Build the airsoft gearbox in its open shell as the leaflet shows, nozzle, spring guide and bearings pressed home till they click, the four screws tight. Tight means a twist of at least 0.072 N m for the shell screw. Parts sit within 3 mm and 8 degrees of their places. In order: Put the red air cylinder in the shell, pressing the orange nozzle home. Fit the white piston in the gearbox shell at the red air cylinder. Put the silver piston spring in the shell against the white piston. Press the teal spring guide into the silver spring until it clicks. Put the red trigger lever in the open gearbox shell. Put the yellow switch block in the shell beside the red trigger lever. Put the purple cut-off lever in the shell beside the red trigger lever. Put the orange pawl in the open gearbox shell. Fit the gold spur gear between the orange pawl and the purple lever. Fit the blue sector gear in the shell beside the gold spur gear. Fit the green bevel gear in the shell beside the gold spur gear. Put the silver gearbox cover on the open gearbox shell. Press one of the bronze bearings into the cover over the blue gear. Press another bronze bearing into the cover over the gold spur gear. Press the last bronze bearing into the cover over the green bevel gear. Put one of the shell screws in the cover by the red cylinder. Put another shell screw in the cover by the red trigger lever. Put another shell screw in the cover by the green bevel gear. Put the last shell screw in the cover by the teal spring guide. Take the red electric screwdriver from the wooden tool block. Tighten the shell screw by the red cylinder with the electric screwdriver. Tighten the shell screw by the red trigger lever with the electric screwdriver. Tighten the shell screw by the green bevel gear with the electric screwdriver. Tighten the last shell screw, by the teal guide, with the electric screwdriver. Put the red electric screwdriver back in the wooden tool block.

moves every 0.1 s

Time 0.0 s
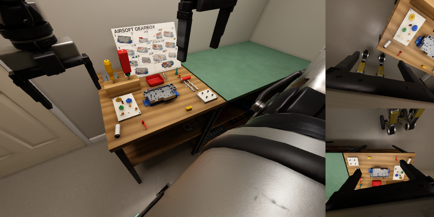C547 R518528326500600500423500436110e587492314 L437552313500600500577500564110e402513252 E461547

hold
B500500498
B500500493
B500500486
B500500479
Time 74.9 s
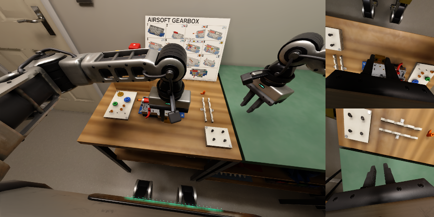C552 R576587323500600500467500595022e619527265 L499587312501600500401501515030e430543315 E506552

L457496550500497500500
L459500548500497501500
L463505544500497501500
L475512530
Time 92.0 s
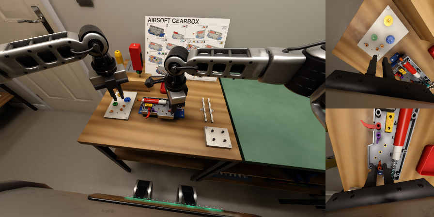C552 R506597328500600500480500598018e573533304 L451587335500600500591500541017e390535296 E506552

hold
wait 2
R500489500 L498502507500500500505
R503478498500502500500 L494506515
R518470492500508500500 L489511528
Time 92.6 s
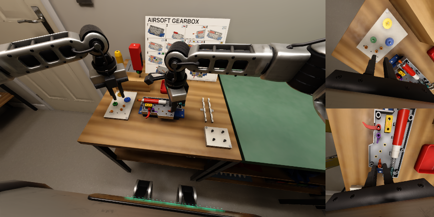C552 R507593328500600500481500598018e574531304 L450588338500600500591500541022e391535297 E506552

R536468484500515500500 L485515539
R550472478500521500500e549482477 L484516544
R556478474500524500500e553484469 L484516542e515503512
R557480473500525500500 L488515530e512503509
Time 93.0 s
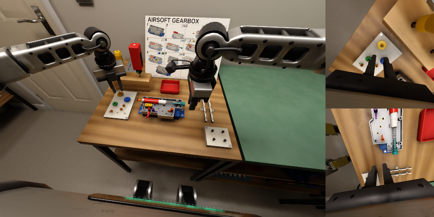C552 R525581320500600501508499600018e593523295 L444594355500600499591500541022e396537301 E506552

R555481474499524500500 L493513517501500501500e508502506
R543486480499518499500 L498508507
R528492487499512499500
R514496493499506499500 L500500501
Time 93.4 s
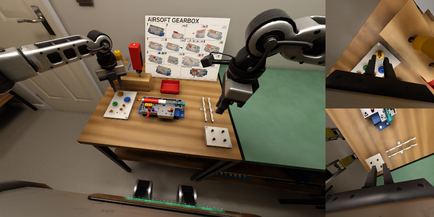C552 R543574311500600501534500594018e609521281 L442598360500600500591500541022e398537303 E506552

hold
hold
R500500501500500500500
R500500500
hold
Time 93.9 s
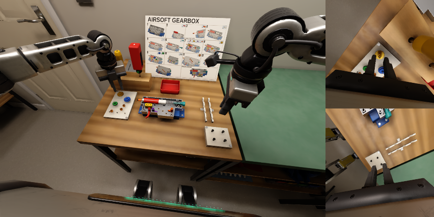C552 R545574311500600500536500593018e610521280 L442598360500600500591500541022e398537303 E506552

hold
hold
L500502500
L500505500
L500509500
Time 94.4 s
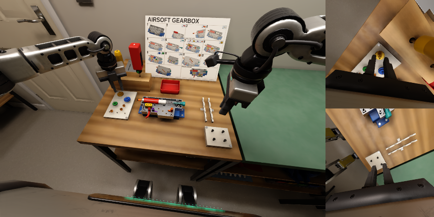C552 R545574311500600500536500593018e610521280 L442599360500600500591500541022e398537303 E506552

L500510500
L500509500
L500507500
hold
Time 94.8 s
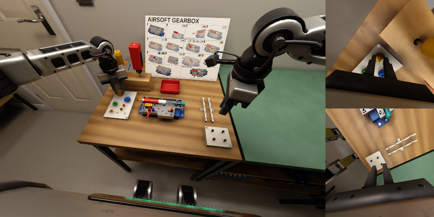C552 R545574311500600500536500593018e610521280 L442603360500600500591500541022e399539303 E506552

hold
L500500500500500500478
hold
hold
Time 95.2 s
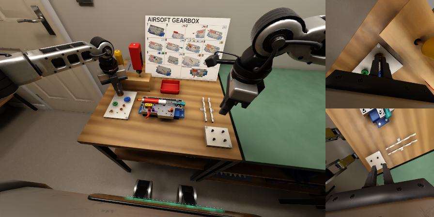C552 R545574311500600500536500593018e610521280 L442603360500600500591500541006e399539303 E506552

hold
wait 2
L500489500
L502476499
L511461494
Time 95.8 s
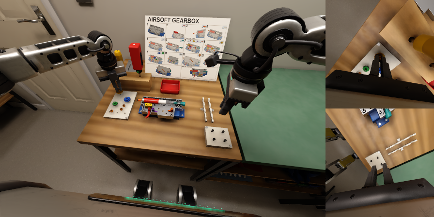C552 R545574311500600500536500593018e610521280 L443596359500600500591500541006e398537303 E506552

L523455487
L538465478
L551481470
L558493467
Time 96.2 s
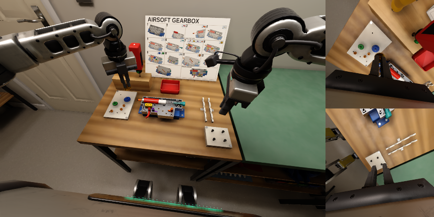C552 R545574311500600500536500593018e610521280 L460584349499600500591500541006e401533305 E506552

L559498467
L559501466
L558502467
L555508469
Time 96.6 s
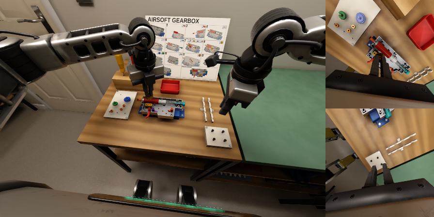C552 R545574311500600500536500593018e610521280 L485584335499600500591501541006e415534312 E506552

L549516472
L531522482
L513522492
L502514499
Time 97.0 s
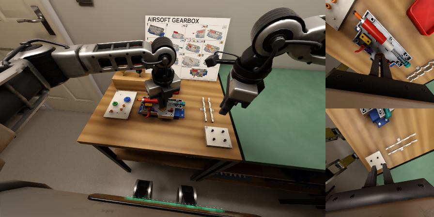C552 R545574311500600500536500593018e610521280 L496593329499600500591501541006e426538315 E506552

L500506500
hold
hold
L500499500
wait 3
L500501500
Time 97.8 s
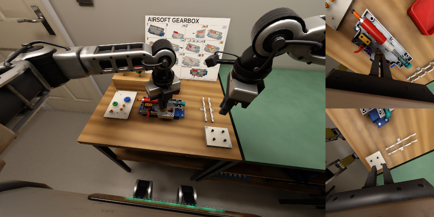C552 R545574311500600500536500593018e610521280 L496593329500600500591500541006e426539315 E506552

L500503500
L500504500
L500504500
L500503500
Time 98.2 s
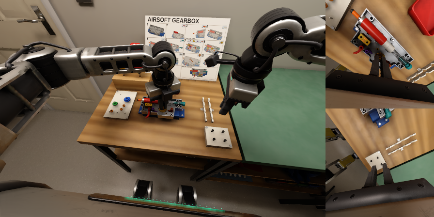C552 R545574311500600500536500593018e610521280 L496594329500600500591500541006e426540315 E506552

L500503500
L500503501
L500504500
L500503500
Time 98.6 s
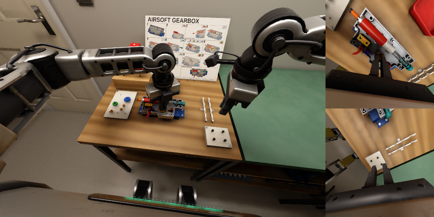C552 R545574311500600500536500593018e610521280 L496596329499600500591501540006e426540315 E506552

L500502500
hold
L500501500
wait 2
L500501500500500500510
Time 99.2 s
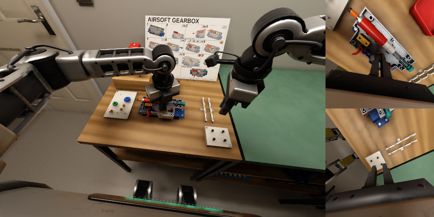C552 R545574311500600500536500593018e610521280 L496596329500600500591500541006e426541315 E506552

L500501500500500500509
hold
hold
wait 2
L500491500
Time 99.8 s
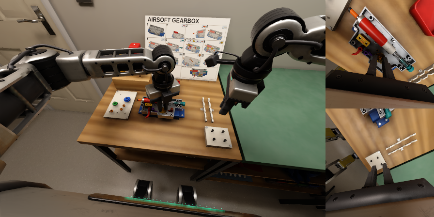C552 R545574311500600500536500593018e610521280 L496597329500600500591500540015e426541315 E506552

L497482501500500500507
L482479509
L464483517
L451490523
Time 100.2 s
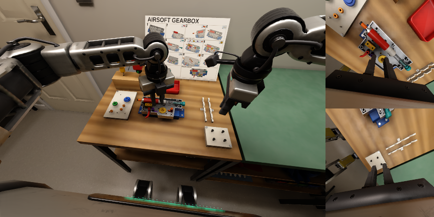C552 R545574311500600500536500593018e610521280 L489589333500600500591500541022e419537313 E506552

L446496525
L444500527
L445502527
L449509524
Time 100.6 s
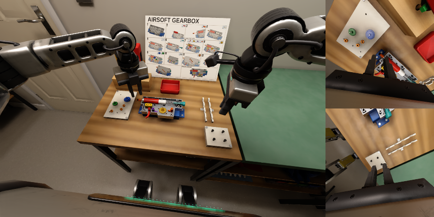C552 R545574311500600500536500593018e610521280 L466589343500600500591500540022e404535306 E506552

L456516521
L472520513
L489520505
L499513501
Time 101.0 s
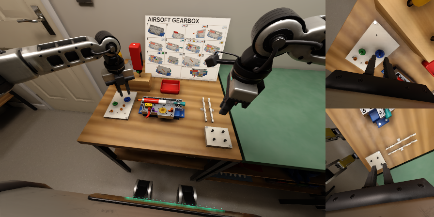C552 R545574311500600500536500593018e610521280 L453596349500600500591500540022e398538302 E506552

hold
hold
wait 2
L500502500
L500505500
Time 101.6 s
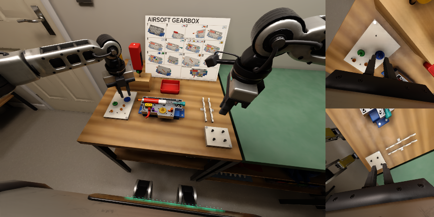C552 R545574311500600500536500593018e610521280 L453597349500600500591500540022e398538303 E506552

L500508500
L500508500
L500508500e500499500
L500506500
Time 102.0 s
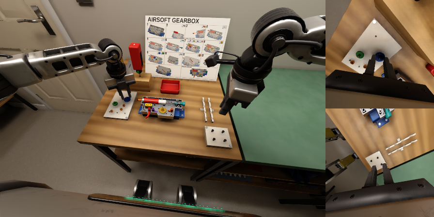C552 R545574311500600500536500593018e610521280 L453601349500600500591500540022e399539303 E506552

L500503500
hold
hold
L500500500500500499478
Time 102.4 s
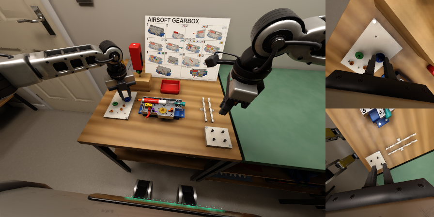C552 R545574311500600500536500593018e610521280 L453602349500600500591500540022e399539303 E506552

hold
hold
hold
hold
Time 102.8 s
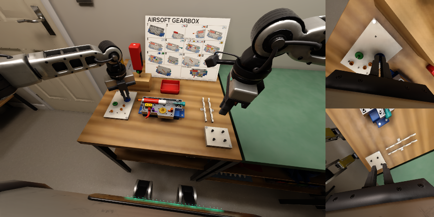C552 R545574311500600500536500593018e610521280 L453602349500600500591500540006e398539302 E506552

hold
L500490500
L501478499
L508462496
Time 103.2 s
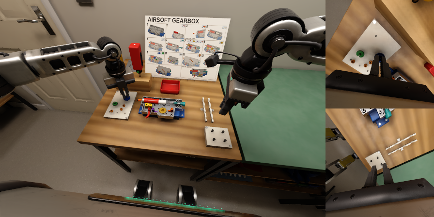C552 R545574311500600500536500593018e610521280 L453598349501600500591499540006e398538302 E506552

L516454493
L533463486
L549481478
L557493475
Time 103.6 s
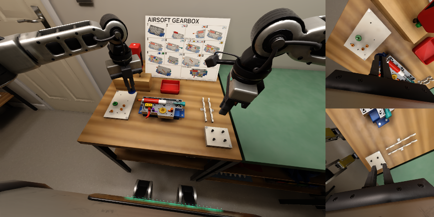C552 R545574311500600500536500593018e610521280 L466583344500600500591500541006e404533307 E506552

L558499474
L554509476
L547518479
L529522487
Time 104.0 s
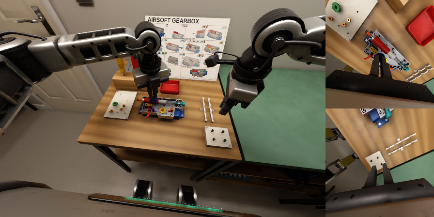C552 R545574311500600500536500593018e610521280 L489586334500600500591500541006e419535314 E506552

L512521494
L502514499
hold
hold
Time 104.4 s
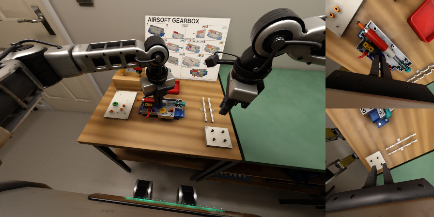C552 R545574311500600500536500593018e610521280 L492592332500600500591500541006e422538314 E506552

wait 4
L500501500
L500503501
L500504501
L500503500
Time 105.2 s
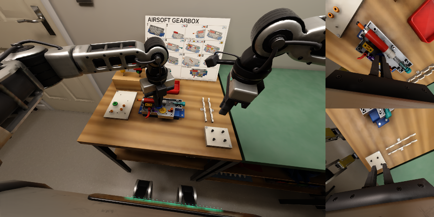C552 R545574311500600500536500593018e610521280 L492593332500600500591500540006e422538314 E506552

L500503500
L500503500
L500503500
L500503500
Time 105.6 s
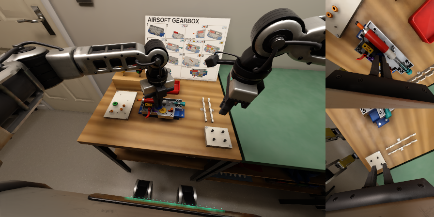C552 R545574311500600500536500593018e610521280 L492595332500600500591500540006e422539314 E506552

L500503500
L500503500
hold
hold
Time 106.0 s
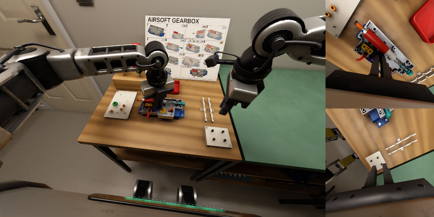C552 R545574311500600500536500593018e610521280 L492596332500600500591500540006e422540314 E506552

L500500500500500500510
L500500500500500500509
hold
hold
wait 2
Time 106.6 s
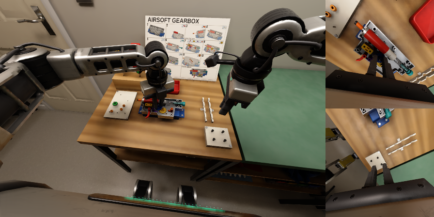C552 R545574311500600500536500593018e610521280 L492596332500600500591500540015e422540314 E506552

L500490500
L495481501500500500507
L476479505
L456485509
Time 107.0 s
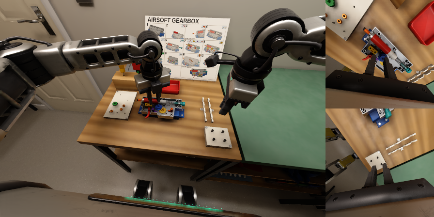C552 R545574311500600500536500593018e609521280 L485589334500600500591500540022e418537313 E506552

L442492511
L437497512
L435500512
L436503512
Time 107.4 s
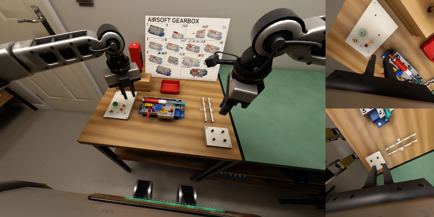C552 R545574311500600500536500593018e610521280 L458588339501600500591499540022e398535303 E506552

L440510512
L447518511e475499477
L467523506
L487521503
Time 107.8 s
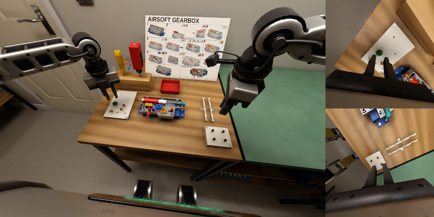C552 R545574311500600500536500593018e610521280 L440595342501600500592499540022e387534293 E506552

L498514500
L499505500
L500501500
hold
hold
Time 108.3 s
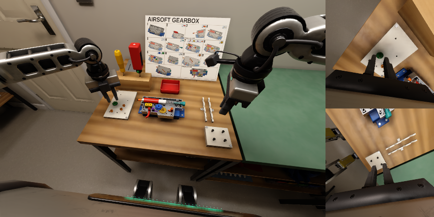C552 R545574311500600500536500593018e610521280 L440597342500600500591500540022e387536293 E506552

hold
L500502500
L500505500
L501508500
L501510500
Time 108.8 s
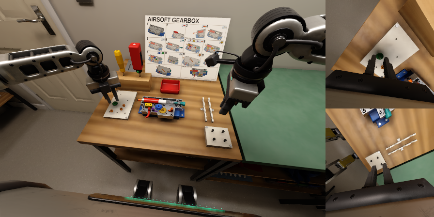C552 R545574311500600500536500593018e610521280 L440599342500600500591500540022e387537293 E506552

L500509500
L500507500
hold
hold
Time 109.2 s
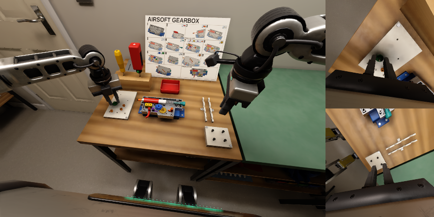C552 R545574311500600500536500593018e610521280 L440602342500600500591500540022e388538293 E506552

L500500500500500501478
hold
hold
hold
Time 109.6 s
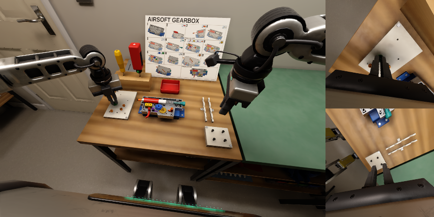C552 R545574311500600500536500593018e610521280 L440602342499600500591501540006e388538293 E506552

hold
hold
L500491500
L501479500
L506463499
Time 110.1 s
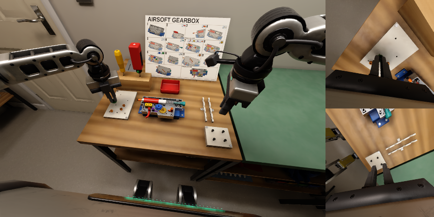C552 R545574311500600500536500593018e610521280 L440596342500600500591500540006e388536293 E506552

L513453496
L528456492
L543467488
L553483485
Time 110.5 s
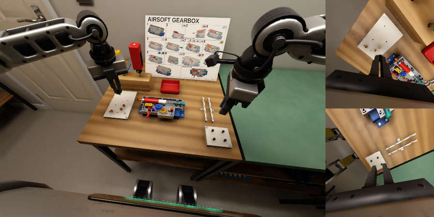C552 R545574311500600500536500593018e610521280 L454580338499600500591500540006e392531298 E506552

L558494483
L560499483e539498526
L561500483
L560501483
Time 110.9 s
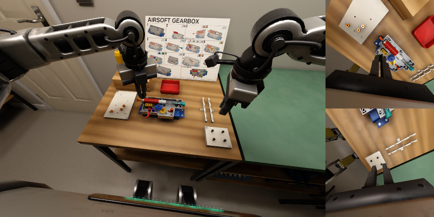C552 R545574311500600500536500593018e610521280 L480580331499600500591501540006e409531310 E506552

L558505483
L550517485
L539530489
L522531494
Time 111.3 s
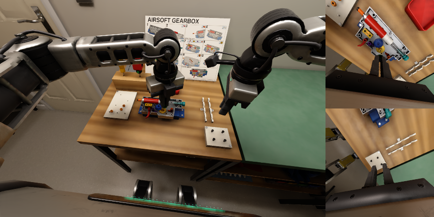C552 R545574311500600500536500593018e610521280 L499588326499600500591501540006e427534316 E506552

L509524498
L501513500
hold
hold
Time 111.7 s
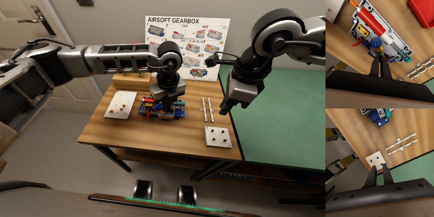C552 R545574311500600500536500593018e610521280 L500593325500600500591500540006e429538316 E506552

L500500500
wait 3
L500501500
L500503500
L500504500
L500504500
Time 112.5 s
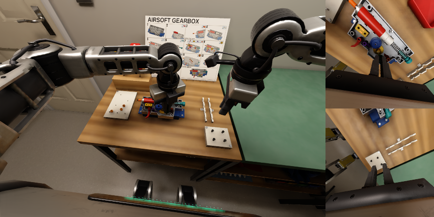C552 R545574311500600500536500593018e610521280 L500594326500600500591500540006e429538316 E506552

L500503500
L500503500
L500503500
L500503500
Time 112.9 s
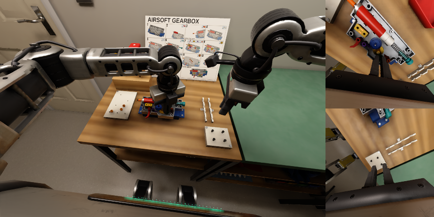C552 R545574311500600500536500593018e610521280 L500596326500600500591500540006e429539316 E506552

L500503500
L500502500
L500501500
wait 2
L500500500500500500510
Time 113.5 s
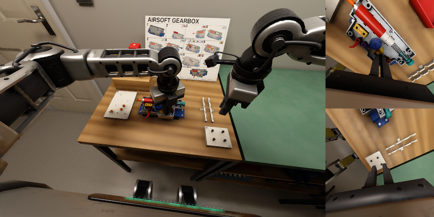C552 R545574311500600500536500593018e610521280 L500596326500600500591500540006e429539315 E506552

L500500500500500500509
hold
hold
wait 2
L500489500500499500500
